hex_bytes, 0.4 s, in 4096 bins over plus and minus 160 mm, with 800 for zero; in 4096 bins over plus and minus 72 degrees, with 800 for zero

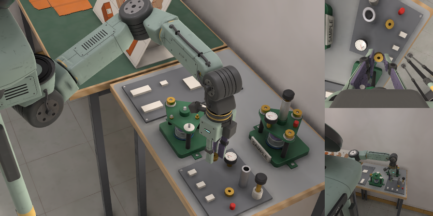R 145 928 793, 1 100 0, -65 0 -76, 23. Base. Camera 1005, 1 69 72, 100 -1 0

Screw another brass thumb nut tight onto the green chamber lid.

5655BA5A38017FD6B4D85800800800
